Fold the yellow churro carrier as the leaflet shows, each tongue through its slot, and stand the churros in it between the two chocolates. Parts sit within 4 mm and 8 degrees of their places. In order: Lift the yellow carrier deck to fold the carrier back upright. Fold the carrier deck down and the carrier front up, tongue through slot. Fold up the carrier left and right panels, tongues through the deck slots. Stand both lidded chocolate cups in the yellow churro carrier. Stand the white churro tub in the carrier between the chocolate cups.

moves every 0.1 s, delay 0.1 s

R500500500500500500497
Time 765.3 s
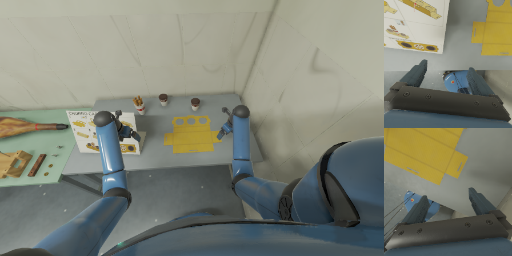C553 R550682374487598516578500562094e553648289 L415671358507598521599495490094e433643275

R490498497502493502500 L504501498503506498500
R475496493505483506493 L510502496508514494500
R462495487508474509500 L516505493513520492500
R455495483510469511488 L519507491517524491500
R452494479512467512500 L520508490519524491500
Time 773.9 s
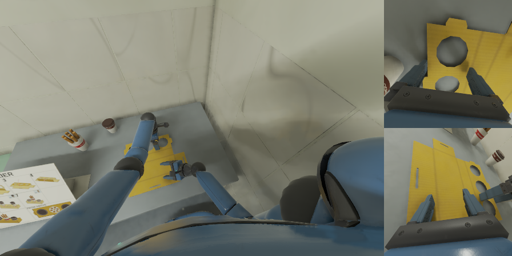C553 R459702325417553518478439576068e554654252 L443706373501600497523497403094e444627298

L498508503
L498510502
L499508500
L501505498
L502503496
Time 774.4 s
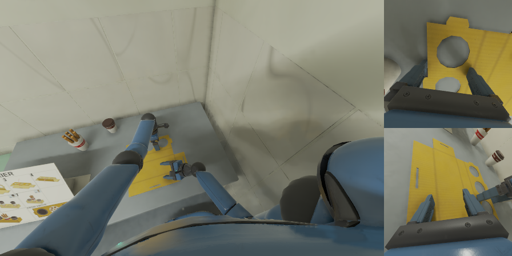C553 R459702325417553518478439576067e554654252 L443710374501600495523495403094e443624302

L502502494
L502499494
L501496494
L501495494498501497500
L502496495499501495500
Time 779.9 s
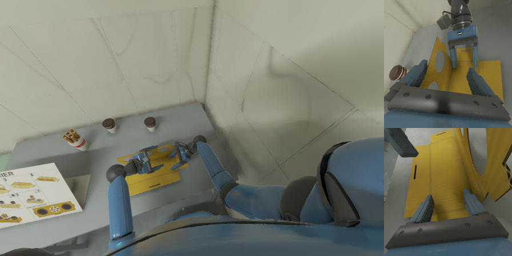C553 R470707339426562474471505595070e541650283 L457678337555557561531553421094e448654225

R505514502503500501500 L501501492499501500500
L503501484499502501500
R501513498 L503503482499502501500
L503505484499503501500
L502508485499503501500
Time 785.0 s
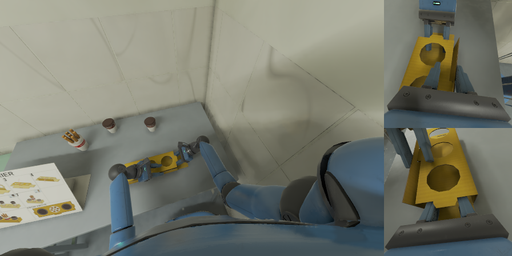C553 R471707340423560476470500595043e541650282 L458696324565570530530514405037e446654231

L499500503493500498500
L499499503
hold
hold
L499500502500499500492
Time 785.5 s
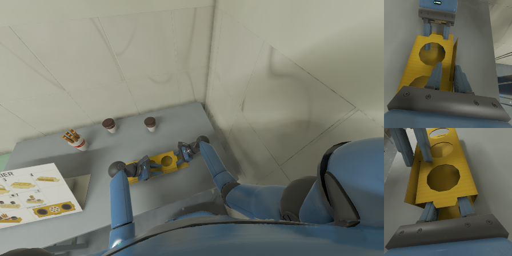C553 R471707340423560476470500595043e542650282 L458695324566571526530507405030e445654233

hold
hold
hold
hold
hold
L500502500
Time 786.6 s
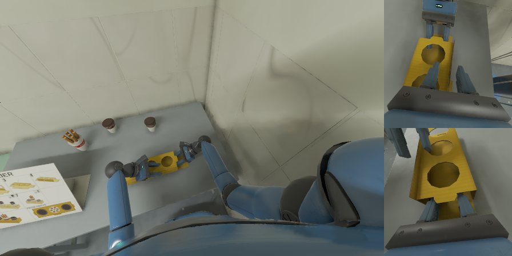C553 R474706339424560476470500595049e543651280 L457690321565571526530507405048e446654231

R524485507502500495500 L450494493496500507500
R522491506502500491500 L441501493496500508500
R517498505504500486500 L437504493495500508500
R512502504506500481500 L436505494495501509500
R510504504506500479500 L437505494495501509500
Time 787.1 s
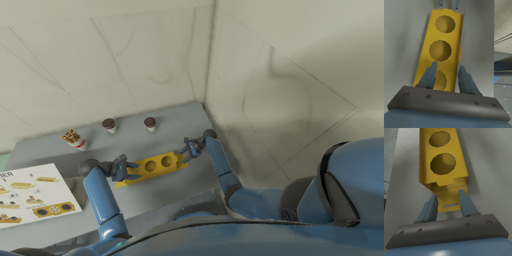C553 R486701343439577481470500596050e544651278 L424689318554582520529504404050e439653242

R511505504506500479500 L437505494495500509500
R512505504507500479500 L439508494495499510500
R512505503507500479500 L443510493495500511500
R511505503507500480500 L455514493493500516500
R511504504506500480500 L468519495492500522500
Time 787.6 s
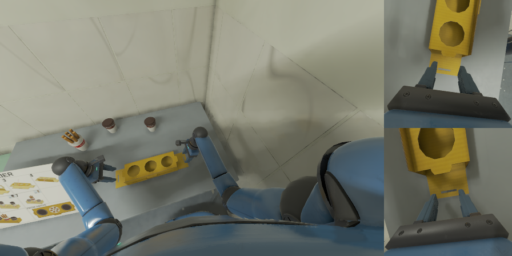C553 R492703345470595491471500596050e542651277 L395692315540591513530501404050e428651251

R511504503506500479500 L481524496492500525500
R510505503506501480500 L488526497492500525500
R508510502504501487500 L493526498494501520500
R505514502502500494500 L496525499497501513500
R503515500 L498522499499500506500
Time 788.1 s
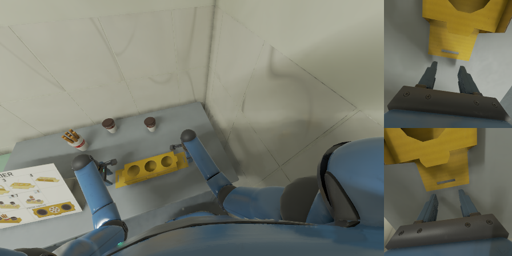C553 R496707347501600500471500596050e537650278 L387705313501600500529500404050e433652249

R501512500 L499516500
R500507500 L500508500
hold
hold
R497504499 L504504501
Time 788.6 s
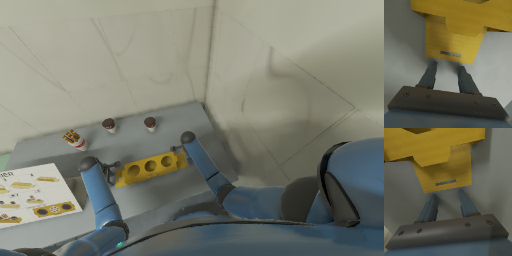C553 R497710347501600500471500596050e537650279 L386710313498600500529500404050e434652249

R494504498 L507504501
R493504498 L508504501
R493504498 L507504501500499499500
R495502498 L505503501
R496501499 L503501501
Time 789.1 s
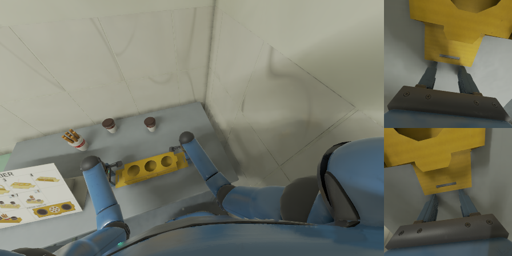C553 R495710347502600501471500596050e536650279 L388710314497600499529500404050e435652249

R497499499 L502500501
R498498499 L502498500
R500498500 L500498499
R503499500500500501500 L498499499
R503502500 L498502499
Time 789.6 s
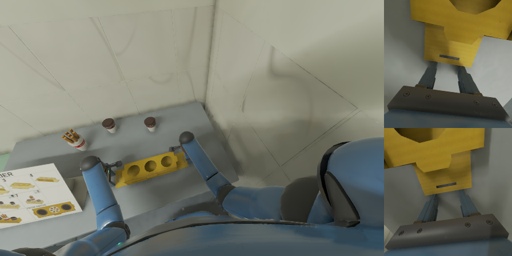C553 R496710346502600501471500596050e537650278 L388710313498600499530500404050e435652248

R501505500 L499505499
R498504500 L502504500
R497504499 L503504501
R496503499 L504503501
R495503499 L504503501
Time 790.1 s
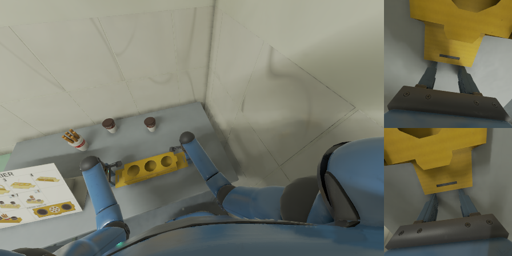C553 R496710347502600501471500596050e537650279 L388710314498600499529500404050e435652249

R496501499 L504501501
R497500499 L503500501
R498498499 L503498501
R497495499 L503495500
R497491499 L504492500
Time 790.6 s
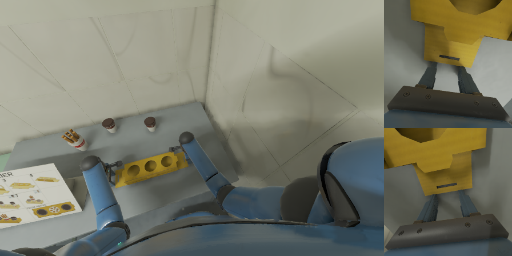C553 R495709346502600501470500596050e537650278 L388709313497600499530500404050e435652248

R496488499 L505489501
R494487498500500502500 L506487501500500498500
R493486498499500503500 L507486502501500497500
R491486498498500504500 L509487502501500496500
R490487497498500505500 L510487503501500495500
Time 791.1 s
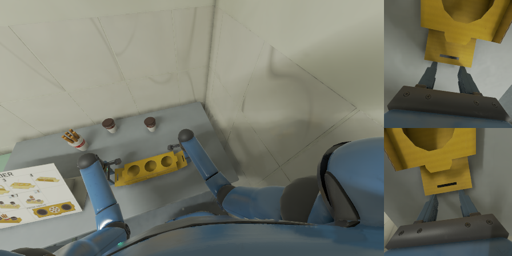C553 R493703346500600500470500595050e536650279 L390702314500600500530500405050e435652248

R488489496499500506500 L512490504502500494500
R488493496499501505500 L513493504502500495500
R488497496498501505500 L512497503501500495500
R488499496498500505500 L512500503501500495500
R488501496499500505500 L512501504502500495500
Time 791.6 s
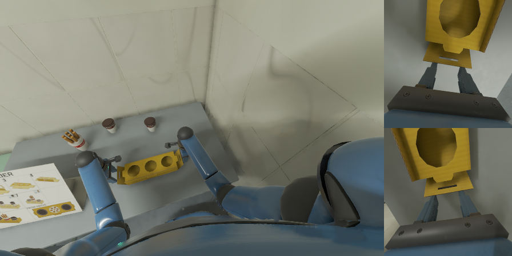C553 R487699344491600497471500596050e536650279 L396699316509600502530500404050e435652248

R487501496499500504500 L513500504502500495500
R489500496499500503500 L511500503501500496500
R491500497499500503500 L509501503
R493500498499500503500 L507500502501500498500
R495500499 L506500502501500498500
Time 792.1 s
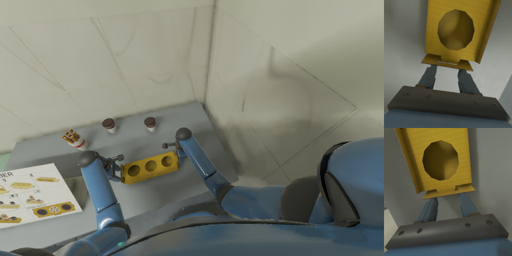C553 R482699342484599495471500596050e536650279 L402699317515599505529500404050e436652248

R495500499500500501500 L505500502
R495500498500500501500 L504500501500500499500
R496499498 L504500501
R497499499 L504500501
R497500500
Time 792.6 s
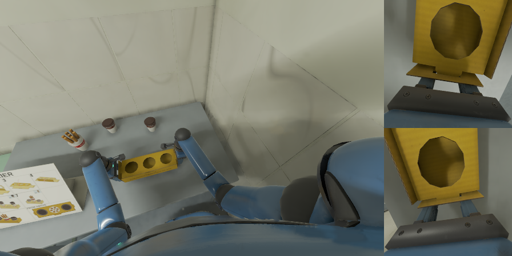C553 R480699341484599495471500596050e535650279 L404699318516599505530500404050e436652248

R498500500
hold
hold
R498499499
R497499499 L503499501
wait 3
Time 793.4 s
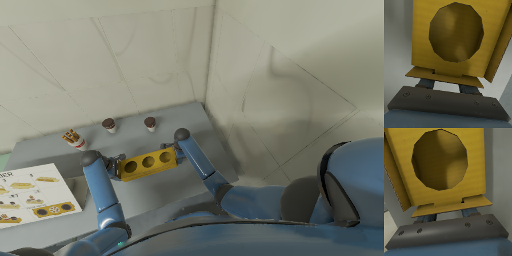C553 R480699341484599495471500596050e535650279 L404699318516599505530500404050e436652248

R496500499 L504500501
hold
R495499499
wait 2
R495499498 L505500501
L506500501
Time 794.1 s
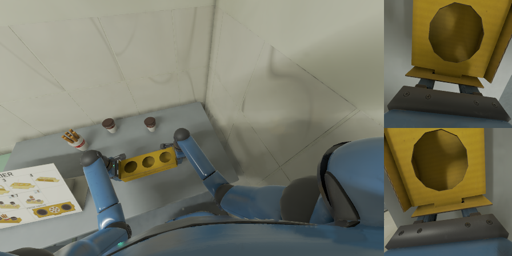C553 R480700341485599495471500596050e535650279 L404699318515599504530500405050e436652248

R494499498
hold
hold
R495501499500500502506 L505503501501500499506
R496504499500500501500 L505506501
R497509499500500499500 L504510501500500500500
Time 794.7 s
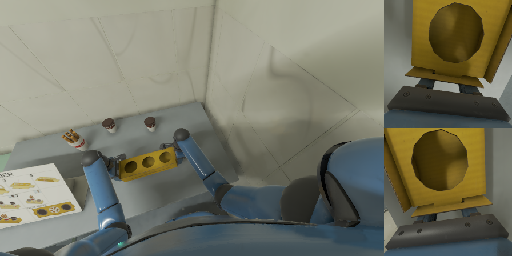C553 R480700341485599496471500596050e535650279 L404700318514599504530500405050e437652247

R497512499501500498500 L503512501499500502500
R496514499501500497500 L503515501499500503500
R496514499501500496500 L503515501499500504500
R496512499501500496500 L503513500499500504500
R497509499502500496500 L503510500499500504500
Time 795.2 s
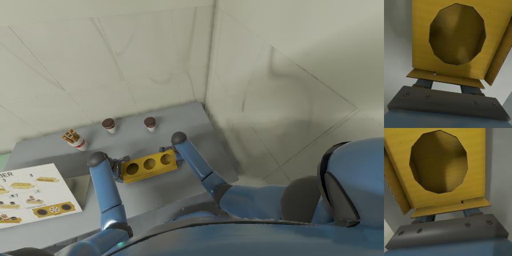C553 R480707341493600498470500596055e533649280 L404707318507600502530500404056e438653247

R497506499502500497500 L503507500499500504500
R498504499501500497500 L503505500499500504500
R498502499501500498500 L502503500499500503500
R497500500501500498500 L502501501500500502500
R497499500500500498500 L502500501500500502500
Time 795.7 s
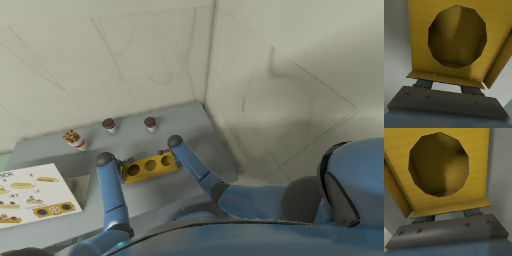C553 R480710341500600501470500595055e531649280 L404710318499600500529500404056e439653246

hold
R497499499500500499500 L503500501500500501500
hold
hold
R502497501 L498499499
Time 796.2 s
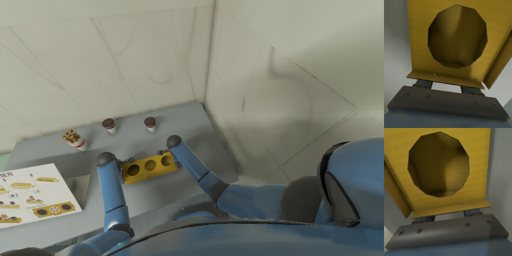C553 R480710341502600501470500595056e531649280 L403710318498600499529500404056e439653246

R507494502500500500500 L493495497500500500500
R509485503499500505500 L491483497501500495500
R506475502497501511500 L494472499504499489500
R504467501496505515500 L496465500507494484500
R503463501496509519500 L497463500509489481500
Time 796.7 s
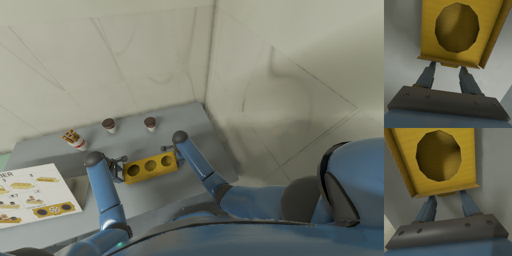C553 R483700342487599497473499596056e536650278 L400699317514599506533501406056e436652247

R502466502497516522500 L497466502510482480500
R500470504497522522503 L497470505511476480512
R495472510498523521500 L494473516512474482500
R489473518499522519510 L490475529511474486534
R479474530500517515500 L485479544510475491500
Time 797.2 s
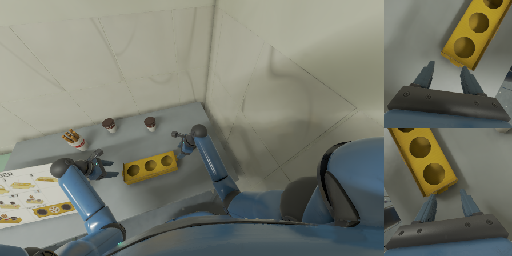C553 R481683348450586507511499599056e543652274 L397683325536585537570502428077e431652248

R469475540501511511516 L480482556508476495517
R464475545502509508500 L476481559508476497500
R464476546503509507507 L473478558508476498500
R465476545503509508500 L471476554508477498500
R465475544503509508507 L469473552508477498500
